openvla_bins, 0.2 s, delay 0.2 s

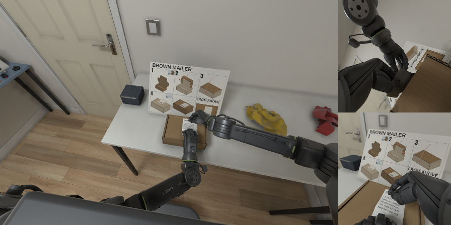R 108 42 678, -56 39 73, 17 -80 57, 0, tips 11 41 101, 21 41 104, 2 42 106, -11 55 102, -23 43 92. L 100 98 663, -10 -42 90, -24 89 39, 0, tips 13 -36 103, 17 -45 105, 3 -44 105, -10 -39 101, -23 -41 92. Base. Head 8 52. Camera 683, 0 -61 -79

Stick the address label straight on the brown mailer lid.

127 135 133 127 128 128 0 128 128 128 128 128 128 128 128 128 128 128 128 128 128 128 128 128 128 128 128 128 0 128 128 128 128 128 128 128 128 128 128 128 128 128 128 128 128 128 128 128 128
